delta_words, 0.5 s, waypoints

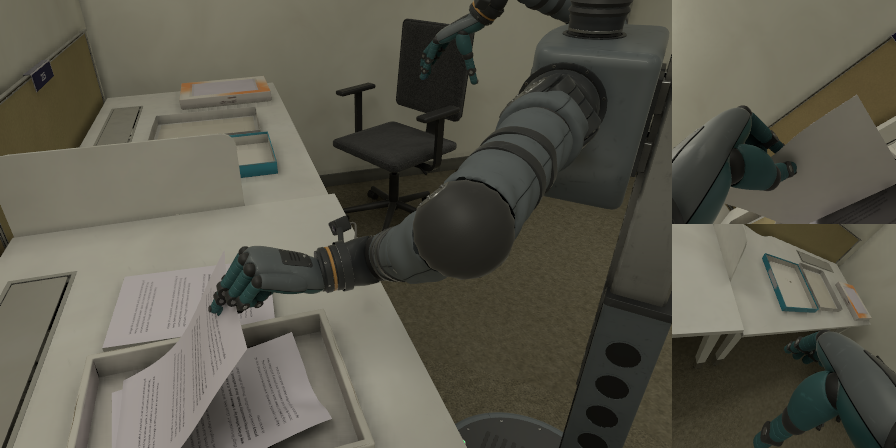R 241 291 1133, 0 100 0, -85 0 53, 96, tips 15 -12 123, 21 106 124, 4 106 125, -13 107 122, -28 104 102. L -163 420 510, -74 64 -20, 62 77 16, 0, tips 15 -40 125, 16 -53 126, 6 -45 63, -10 -43 56, -22 -42 51. Camera 1369, -2 51 86, 100 3 0

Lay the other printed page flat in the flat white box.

R right 0 tipaway 0t500500500 L right 66 down 102 away 19 tipaway 1 tipright 4t501486495i502515494m500500501r500500500l501501501
